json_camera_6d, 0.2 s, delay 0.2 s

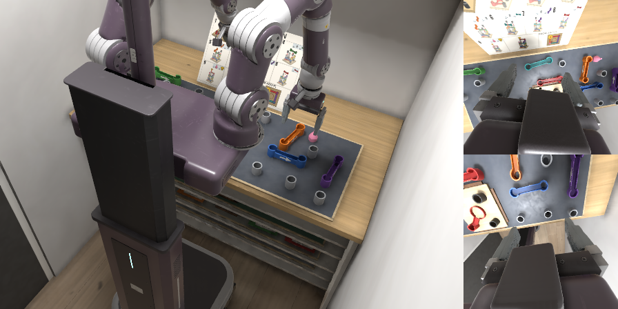R 214 -94 1321, -7 70 71, 89 36 -27, 94. L 30 -373 1503, 24 43 87, 71 54 -46, 94. Base. Camera 1111, 6 -70 -72
{"right": {"position": [0.214, -0.094, 1.321], "rotation": [0.447, -0.620, 0.645, 0.892, 0.363, -0.270], "gripper": 0.094}, "left": {"position": [0.030, -0.373, 1.503], "rotation": [0.665, -0.726, 0.174, 0.706, 0.536, -0.463], "gripper": 0.094}, "base": [0.000, 0.000, 0.000]}

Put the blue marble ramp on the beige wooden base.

{"right": {"position": [0.212, -0.090, 1.330], "rotation": [0.516, -0.589, 0.622, 0.854, 0.411, -0.319], "gripper": 0.054}, "left": {"position": [0.021, -0.368, 1.513], "rotation": [0.671, -0.716, 0.191, 0.705, 0.538, -0.461], "gripper": 0.056}, "base": [0.000, 0.000, 0.001]}
